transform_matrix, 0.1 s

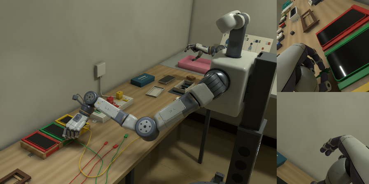R 458 -521 221, 70 11 -70, 70 10 71, 69, tips 15 5 124, 23 88 126, 6 89 125, -10 40 66, -22 40 59. L 622 544 37, 9 9 -99, -8 -99 -10, 1, tips 20 -35 106, 19 -57 109, 7 -45 63, -11 -43 56, -22 -42 51. Base. Camera -246 1421 894, 45 -78 -44, -85 -52 5
right matrix: -0.149 0.695 0.703 0.458 0.989 0.102 0.109 -0.521 0.004 0.711 -0.703 0.221; gripper: 0.069; thumb: 0.015 0.005 0.124; index: 0.023 0.088 0.126; middle: 0.006 0.089 0.125; ring: -0.010 0.040 0.066; little: -0.022 0.040 0.059
left matrix: 0.993 -0.077 0.092 0.622 -0.086 -0.992 0.090 0.544 0.084 -0.097 -0.992 0.037; gripper: 0.001; thumb: 0.020 -0.035 0.106; index: 0.019 -0.057 0.109; middle: 0.007 -0.045 0.063; ring: -0.011 -0.043 0.056; little: -0.022 -0.042 0.051
base: 0.000 0.000 0.000

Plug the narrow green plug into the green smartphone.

right matrix: -0.150 0.696 0.703 0.458 0.989 0.103 0.109 -0.521 0.004 0.711 -0.703 0.221; gripper: 0.068; thumb: 0.014 0.005 0.124; little: -0.021 0.040 0.060
left matrix: 0.993 -0.078 0.092 0.625 -0.086 -0.992 0.090 0.545 0.085 -0.097 -0.992 0.037; gripper: 0.000; thumb: 0.020 -0.043 0.103; index: 0.020 -0.048 0.103; ring: -0.011 -0.044 0.055; little: -0.022 -0.042 0.050
